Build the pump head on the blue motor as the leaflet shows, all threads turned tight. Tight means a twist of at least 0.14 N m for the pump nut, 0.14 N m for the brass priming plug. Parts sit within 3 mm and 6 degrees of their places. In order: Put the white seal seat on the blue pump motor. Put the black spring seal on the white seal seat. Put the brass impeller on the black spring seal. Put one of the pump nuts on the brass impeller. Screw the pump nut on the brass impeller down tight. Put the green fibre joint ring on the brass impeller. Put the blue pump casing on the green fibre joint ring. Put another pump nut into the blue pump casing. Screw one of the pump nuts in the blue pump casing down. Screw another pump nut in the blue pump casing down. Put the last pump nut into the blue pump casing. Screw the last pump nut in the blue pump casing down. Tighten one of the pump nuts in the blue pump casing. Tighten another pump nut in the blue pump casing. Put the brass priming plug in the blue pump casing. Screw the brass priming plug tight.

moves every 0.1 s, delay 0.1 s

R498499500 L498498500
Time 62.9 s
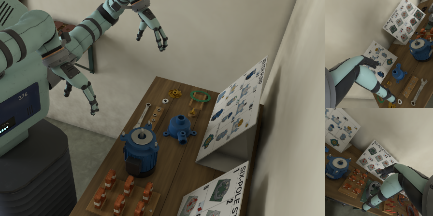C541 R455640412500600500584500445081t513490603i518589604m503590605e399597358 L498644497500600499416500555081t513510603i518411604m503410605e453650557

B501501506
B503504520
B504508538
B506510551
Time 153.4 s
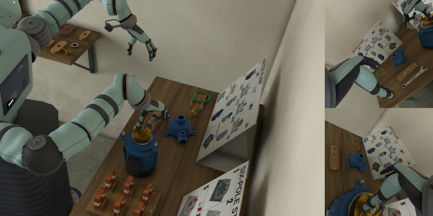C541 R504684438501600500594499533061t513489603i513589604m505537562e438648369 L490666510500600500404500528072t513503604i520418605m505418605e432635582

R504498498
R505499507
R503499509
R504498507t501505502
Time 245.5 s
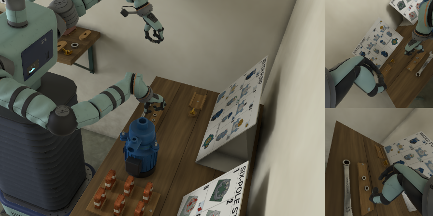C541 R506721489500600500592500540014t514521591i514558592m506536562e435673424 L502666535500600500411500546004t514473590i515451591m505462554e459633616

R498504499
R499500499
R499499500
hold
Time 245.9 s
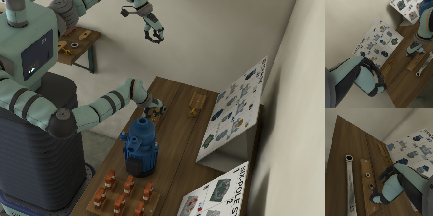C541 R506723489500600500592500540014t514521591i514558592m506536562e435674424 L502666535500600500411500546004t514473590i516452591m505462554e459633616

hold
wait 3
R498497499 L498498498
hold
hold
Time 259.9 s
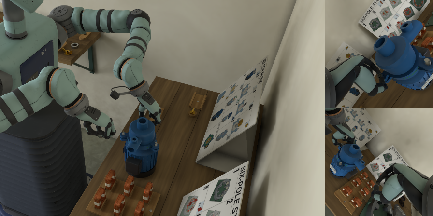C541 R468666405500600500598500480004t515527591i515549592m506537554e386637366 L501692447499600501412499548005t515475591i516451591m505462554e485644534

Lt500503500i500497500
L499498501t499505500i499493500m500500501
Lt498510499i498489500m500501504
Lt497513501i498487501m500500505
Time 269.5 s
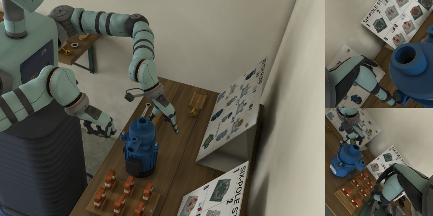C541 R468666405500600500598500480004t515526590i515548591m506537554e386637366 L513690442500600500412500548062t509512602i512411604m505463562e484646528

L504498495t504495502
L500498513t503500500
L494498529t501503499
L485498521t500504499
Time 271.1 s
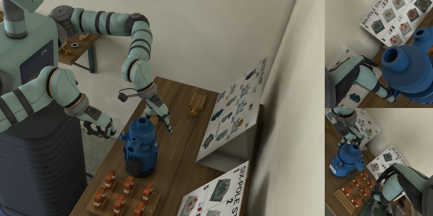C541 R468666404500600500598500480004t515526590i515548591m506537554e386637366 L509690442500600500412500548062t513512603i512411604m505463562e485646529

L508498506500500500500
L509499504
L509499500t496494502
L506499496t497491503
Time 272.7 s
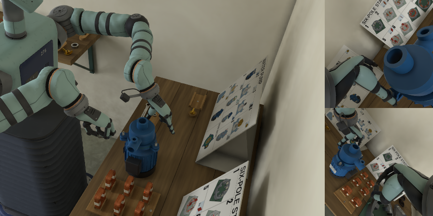C541 R468666405500600500598500480004t515526590i515548591m506537554e386637366 L510690443500600500412500548065t514515602i512411604m505463562e485646530

L509499500t499493502
L506499496t499492503
L503499493t501492503
L503498492t503494502
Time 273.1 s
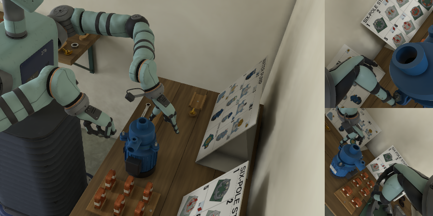C541 R468666405500600500598500480004t515526590i515548591m506537554e386637366 L514690442499600500412499548061t510511603i512411604m505463562e484647528

L504497495t504497501
L500497513t502501500e503497511
L494498527t500503499
L484498513t500504499
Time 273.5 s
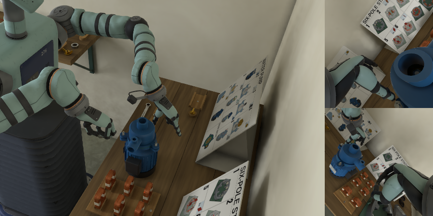C541 R468666404500600500598500480004t515526590i515548591m506537554e386637366 L514690443500600500412500548058t513508604i512411604m505463562e485646532

L478499492
L488499489
L501499496
L507499502
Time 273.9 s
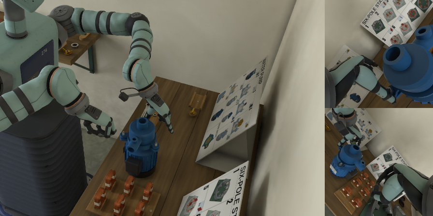C541 R468666405500600500598500480004t515526590i515548591m506537554e386637366 L509690442500600500412500548063t512512603i512411604m505463562e485645529

L508499506t501497501
L509499504t500494502
L508499500t500493502
L505499496t500492503
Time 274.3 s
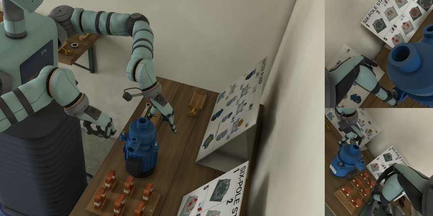C541 R468666405500600500598500480004t515526590i515548591m506537554e386637366 L512690443499600500412500548065t512515601i512411604m505463562e485646529

L503499493t502492503
L503499492
L504498495
L501498513t503500500
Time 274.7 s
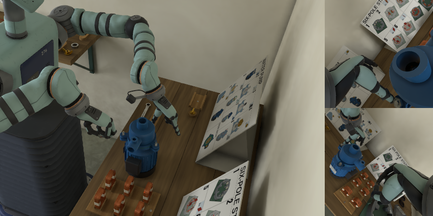C541 R468666405500600500598500480004t515526590i515548591m506537554e386637366 L515690440499600500412499548057t512507604i512411604m505463562e484647526

L494498528t500503499
L485498521t500504499
L478498505
L483499497
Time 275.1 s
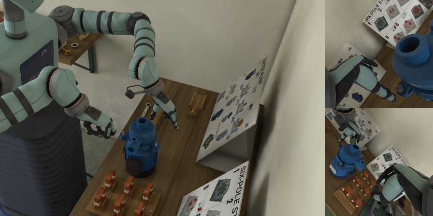C541 R468666405500600500598500480004t515526590i515548591m506537554e386637366 L511690447500600499412500548060t513510604i512411604m505463562e486645533

hold
hold
L500498502
hold
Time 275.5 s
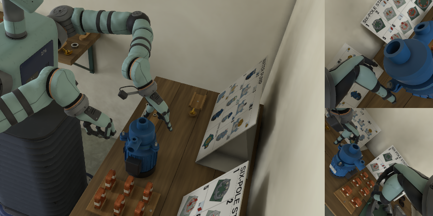C541 R468666404500600500598500480004t515526590i515548591m506537554e386637366 L508690445500600500412500548061t513511603i512411604m505463562e485645533

hold
L498498494
L498499487
L503499492
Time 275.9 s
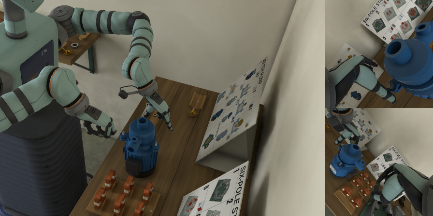C541 R468666405500600500598500480004t515526590i515548591m506537554e386637366 L508690444500600500412500548061t513510603i512411604m505463562e485645530

L507499499
L508498504
L508498506t499497501
L509499504t497495502
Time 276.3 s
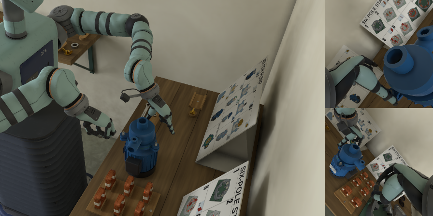C541 R468666405500600500598500480004t515526590i515548591m506537554e386637366 L510689442499600500412500548065t516515602i512411604m505463562e485646530

L509499500
L506499496t497491503
L504499493t500491503
L504499492t502492503
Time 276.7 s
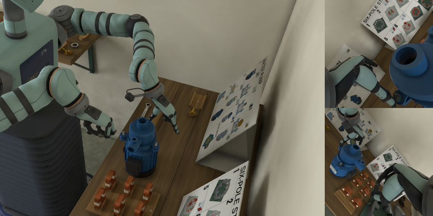C541 R468666405500600500598500480004t515526590i515548591m506537554e386637366 L514690442499600500412499548062t509512602i512411604m505463562e484647528

L503498496500500499500t504495502
L499498513t502501500
L494498527t501503499
L485498514t501504499
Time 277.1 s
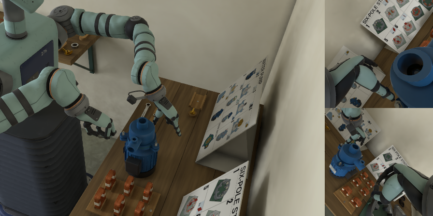C541 R468666404500600500598500480004t515526590i515548591m506537554e386637366 L514690443500600500412500548057t512507604i512411604m505463562e485646532

L478499492
L487499488
L501499496
L508499503
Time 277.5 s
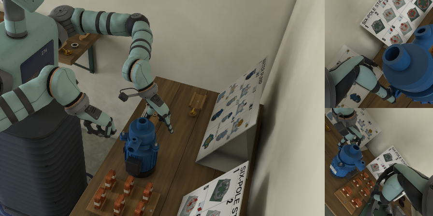C541 R468666405500600500598500480004t515526590i515548591m506537554e386637366 L509690442500600500412500548062t513512603i512411604m505463562e485646529

L509498506
L509498504t499495502
L508499500t499493502
L505499495
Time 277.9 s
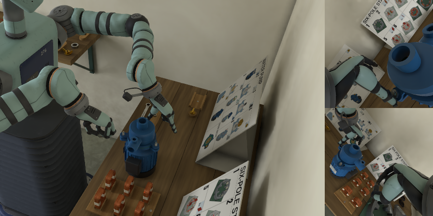C541 R468666405500600500598500480004t515526590i515548591m506537554e386637366 L512690443500600500412500548065t512515602i512411604m505463562e485647529

L503499493t501493503
L503499492t503495502
L503498496
L500497513t503499500
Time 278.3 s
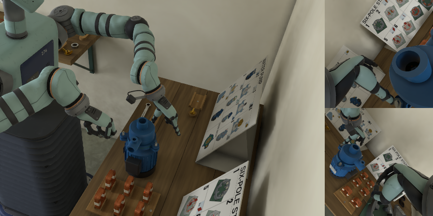C541 R468666405500600500598500480004t515526590i515548591m506537554e386637366 L515690440500600500412500548058t512508604i512411604m505463562e484647526

L494498527t501502499
L484498513t500503499
L478499492e496493489
L488499488e496496487
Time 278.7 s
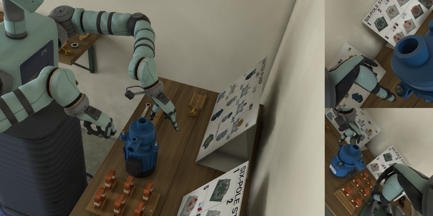C541 R468666405500600500598500480004t515526590i515548591m506537554e386637366 L510690445500600500412500548060t513509603i512411604m505463562e485645530

L501498496t500501500
L507498503
L508499505t501497501
L508499504
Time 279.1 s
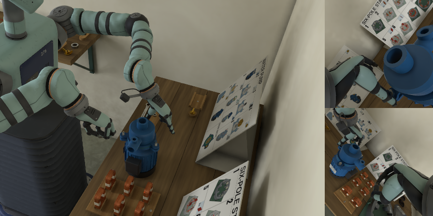C541 R468666405500600500598500480004t515526590i515548591m506537554e386637366 L510690443500600500412500548065t513515602i512411604m505463562e485645530

L508499500t501494502
L505499495t501493503
L503499493t502494502
L503498492t503496502
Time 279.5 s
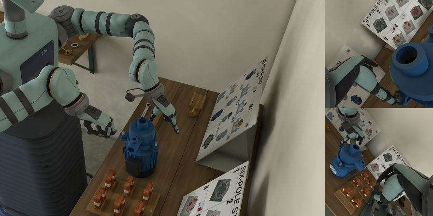C541 R468666405500600500598500480004t515526590i515548591m506537554e386637366 L514690442500600500413500548061t510511603i512411604m505463562e484646528

L503498496
L500498514t503500500
L494499528t500503499
L485499520
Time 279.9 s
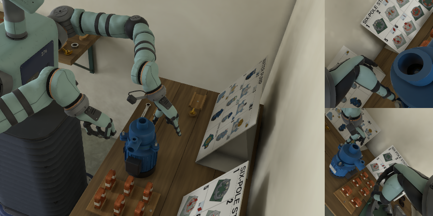C541 R468666404500600500598500480004t515526590i515548591m506537554e386637366 L514690444500600500412500548057t514507604i512411604m505463562e486646532

L478498504t499503499
L484498498
hold
L498499500
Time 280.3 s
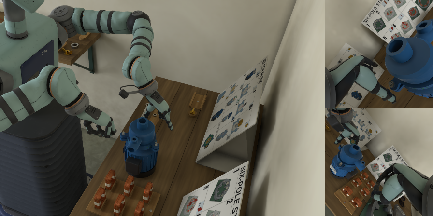C541 R468666405500600500598500480004t515526590i515548591m506537554e386637366 L508690446500600500412500548061t513511603i512411604m505463562e485645533

hold
hold
hold
L498498494
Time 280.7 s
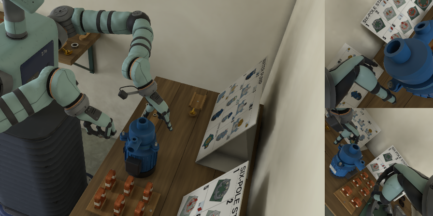C541 R468666405500600500598500480004t515526590i515548591m506537554e386637366 L508690446500600500412500548061t513511603i512411604m505463562e485645533

L499498487
L503498491
L507498499499500500500
L508498504
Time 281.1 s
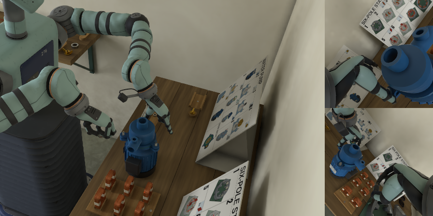C541 R468666404500600500598500480004t515526590i515548591m506537554e386637366 L509690442500600500412500548062t513512603i512411604m505463562e485645529

L508499506
L509499504t498495502
L509499500t497493502
L506499496t497491503
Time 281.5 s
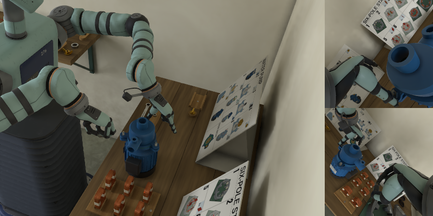C541 R468666405500600500598500480004t515526590i515548591m506537554e386637366 L512689443500600499412500548067t513517601i512411604m505463562e485646529

L504500494t499489504
L504500493t502490504
L504499495t504493503
L500498513t503499501
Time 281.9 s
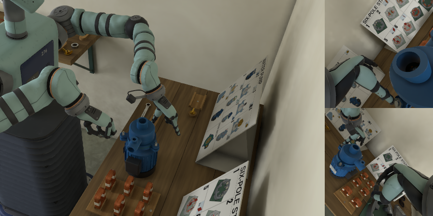C541 R468666405500600500598500480004t515526590i515548591m506537554e386637366 L515690440499600500412500548057t511507604i512411604m505463562e484647526

L494498527t502503499
L484498514t501505499
L477498492
L487498488
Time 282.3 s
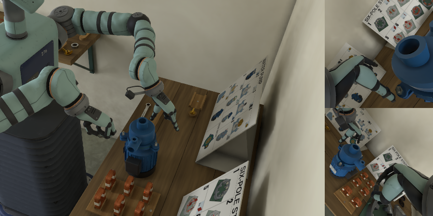C541 R468666405500600500598500480004t515526590i515548591m506537554e386637366 L510690445500600499412501548059t513509604i512411604m505463562e485646530

L502499496
L508499503
L508499506
L509499504t499495502
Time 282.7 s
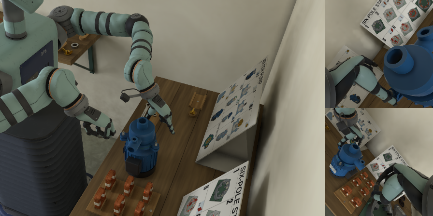C541 R468666404500600500598500480004t515526590i515548591m506537554e386637366 L510690442500600499412500548066t514515602i512411604m505463562e485646530

L509499500t498493502
L505499496t500492503
L503499493t501491503
L503498492
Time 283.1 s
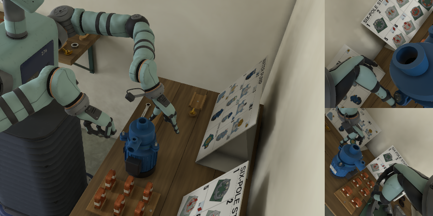C541 R468666405500600500598500480004t515526590i515548591m506537554e386637366 L514690442499600500412500548061t510510603i512411604m505463562e484647528

L503498496t503497501
L500498513t502502500
L494498527t501504499
L484498513t500504499
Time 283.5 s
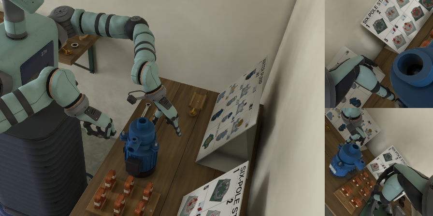C541 R468666404500600500598500480004t515526590i515548591m506537554e386637366 L514690443500600499412500548058t513507604i512411604m505463562e486647532

L478498492
L488498489
L501499496
L507499502
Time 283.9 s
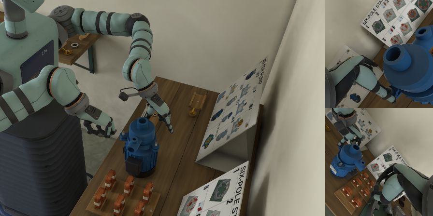C541 R468666405500600500598500480004t515526590i515548591m506537554e386637366 L509689442500600500412500548061t513511603i512411604m505463562e485646529

L508499505
L509499504
L509499501t498494502
L506499496t498492503
